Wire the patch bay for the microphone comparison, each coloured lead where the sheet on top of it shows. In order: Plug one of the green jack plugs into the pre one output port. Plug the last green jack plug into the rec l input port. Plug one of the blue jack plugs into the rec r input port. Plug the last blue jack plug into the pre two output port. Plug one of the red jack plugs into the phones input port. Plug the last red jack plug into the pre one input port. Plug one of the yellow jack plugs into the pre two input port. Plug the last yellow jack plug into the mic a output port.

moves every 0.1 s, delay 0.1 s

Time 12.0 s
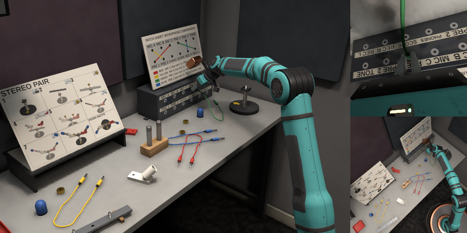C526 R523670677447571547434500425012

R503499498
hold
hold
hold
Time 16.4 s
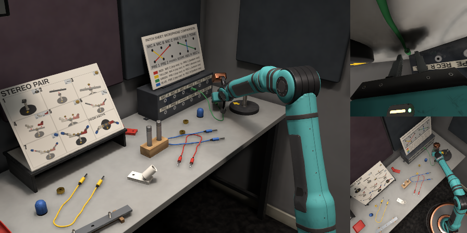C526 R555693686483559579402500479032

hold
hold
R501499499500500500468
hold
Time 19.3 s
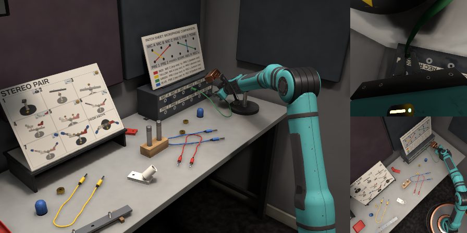C526 R553686695456554572440542432013

hold
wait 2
R500499500
R499499502
R497498504500500499500
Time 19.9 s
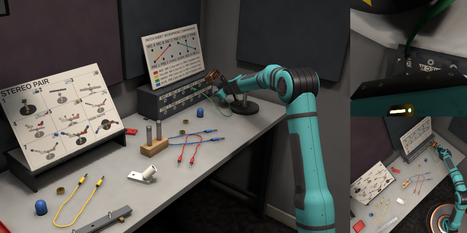C526 R553686696456553572440542432013

R496498505
R495498504
R496498504
R496498504
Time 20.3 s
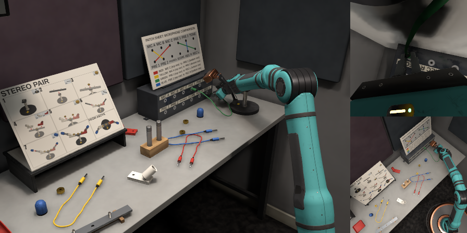C526 R551687698456554572440543432013

R496498505
R495499505
R495499505
R496499504
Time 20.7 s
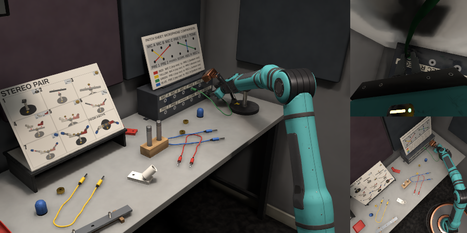C526 R550686699456554572440543432013

R495499505
R495499506
R495499505
R494499506
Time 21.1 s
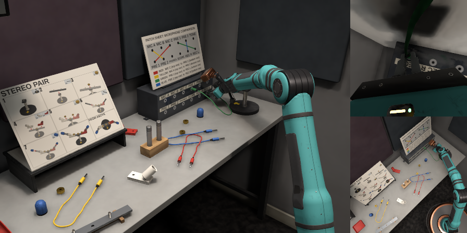C526 R548686701456554572440543432013

R493499507
R492499508
R493499507
R494499506
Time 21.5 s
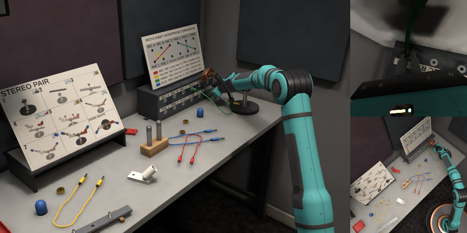C526 R546686702456554572440543432013

hold
R497499503
R499499501
R501499500
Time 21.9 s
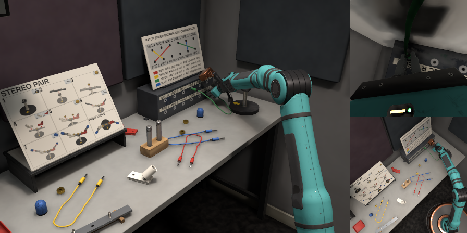C526 R546686703457555572440543432013

R503499498
hold
hold
hold
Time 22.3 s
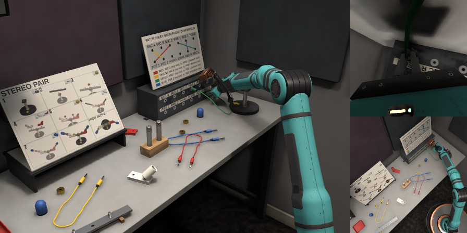C526 R546686703456554572440543432013

R501498499
R500498499499500500510
R500498500499500500507
hold
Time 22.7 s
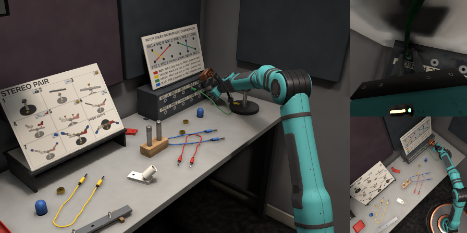C526 R546686703456554572440542432020

hold
R501498498
R502494495501500500500
R503489491
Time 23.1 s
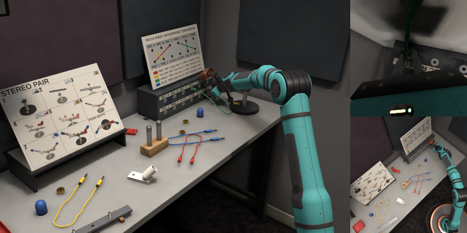C526 R546686703456554572440542432020

R505478483
R507468475501501500512
R513458467500503500500
R519455462499505501500
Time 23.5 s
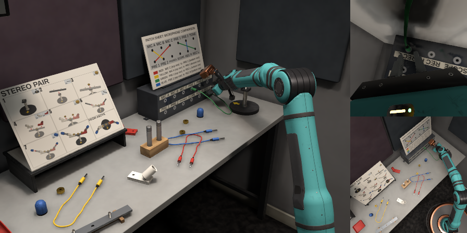C526 R548678696457554573440543433032

R527453458499508501500
R532455454499510502500
R536459449499511502500
R537464446499512502500
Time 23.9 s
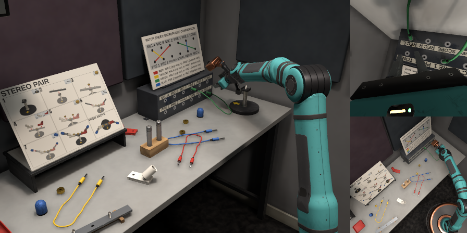C526 R558663681464553576432541439032

R538471443498512502500
R539476441499512502500
R539481439499511503500
R539486437499511503500
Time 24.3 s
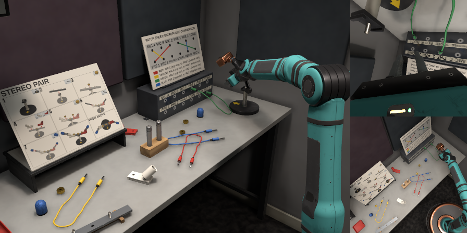C526 R570655663473553580424538448032

R538489436499511502500
R538490435499511502500
R538490436499511502500
R538490437499511502500
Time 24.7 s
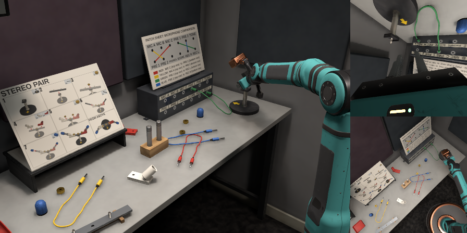C526 R583651642481553582417536458032

R536492441499510502500
R532493448499509502500
R524494460499507501500
R517496473499505501500
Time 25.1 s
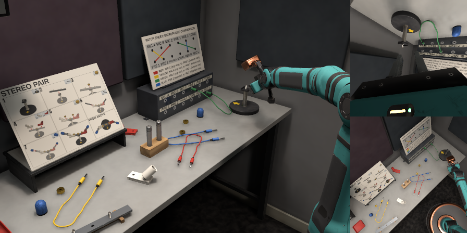C526 R594649624488553584412533466032

R510497485
hold
hold
hold
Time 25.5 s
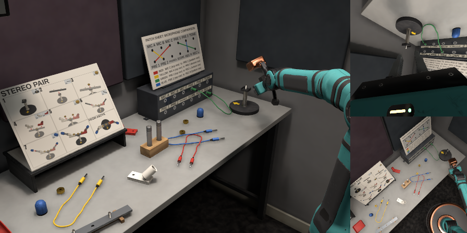C526 R596649621490554584411533468032

hold
B497498500
B488490500
B476479500
B466470500
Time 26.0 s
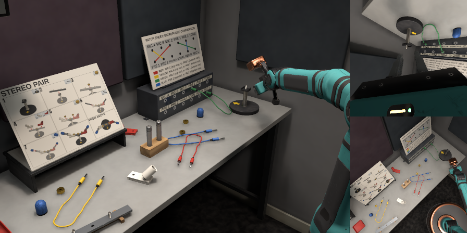C526 R598648623490554584411533468032

B460465500
B458464500
B460466500
B467471500
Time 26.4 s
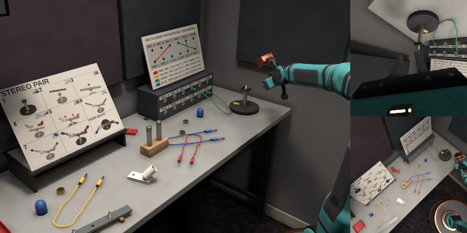C526 R614649640490554583411533468032

B478480500
B490492500
hold
R499498498
